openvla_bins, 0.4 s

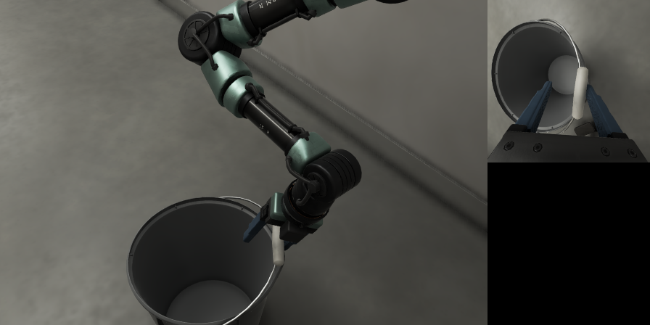R 42 137 816, -32 49 81, 94 24 22, 59. Camera 974, 0 -71 -70

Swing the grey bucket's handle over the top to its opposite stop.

137 151 150 136 116 145 189
